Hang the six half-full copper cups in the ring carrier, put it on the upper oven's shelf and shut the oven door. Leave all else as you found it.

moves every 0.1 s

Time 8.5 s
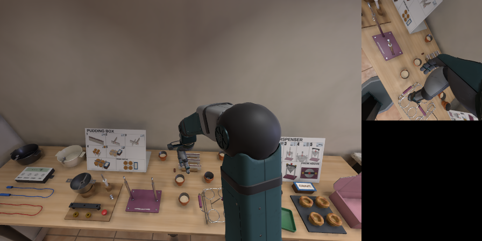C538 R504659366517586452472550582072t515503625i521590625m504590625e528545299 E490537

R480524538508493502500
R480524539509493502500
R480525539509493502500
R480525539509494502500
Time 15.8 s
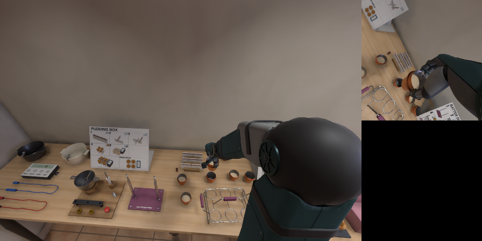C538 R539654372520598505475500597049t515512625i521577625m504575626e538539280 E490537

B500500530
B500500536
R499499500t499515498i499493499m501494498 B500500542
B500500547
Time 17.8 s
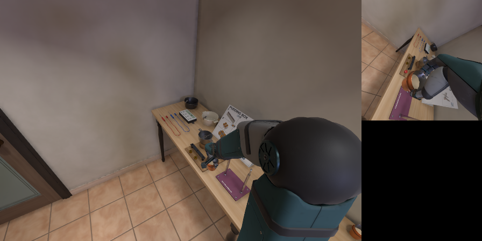C538 R539654372520598505475500597049t514512624i521577625m504575625e538539281 E490537

B500500582
B500500579
B500500576
B500500573
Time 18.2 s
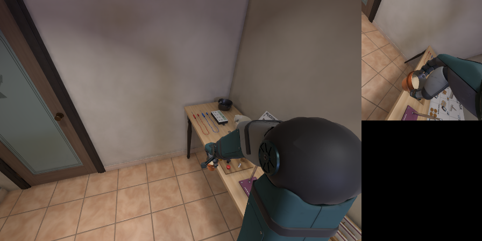C538 R539654372520598505475500597049t515512624i521577625m504575625e538539281 E490537

B500500570
B500500566
B500500562
B500500558
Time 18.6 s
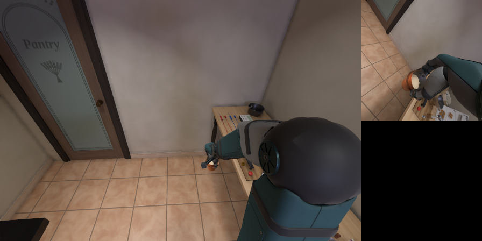C538 R539654372520598505475500597049t515512624i521577625m504575625e538539281 E490537

B500500554
B500500548
R501499500 B500500543
B500500538
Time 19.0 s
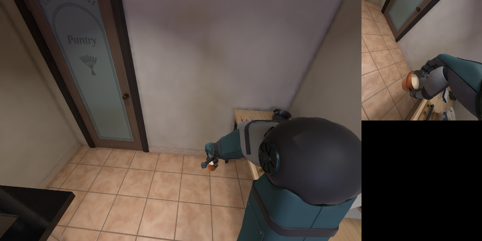C538 R539654372520598505475500597049t515512624i521577625m504575625e538539281 E490537

B500500532
R500500499 B500500525
B500500520
B500500514
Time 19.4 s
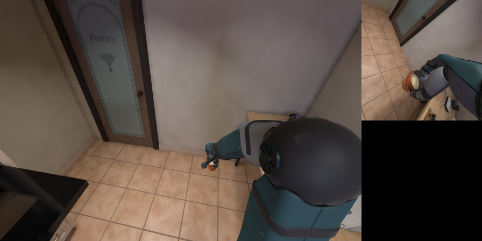C538 R539654372520598505475500597049t515512624i521577625m504575625e538539280 E490537

R501500500 B500500507
B499500501
B493500496
R500499500 B485500490
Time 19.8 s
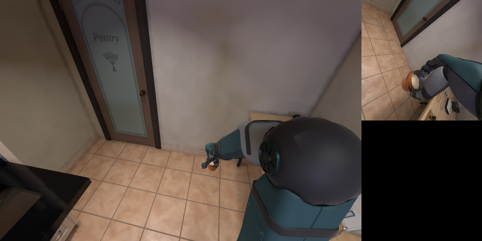C538 R540654371520598505476500597049t515512624i521577625m504575625e539539280 E490537

B476500485
B468500480
B460501475
B453501471
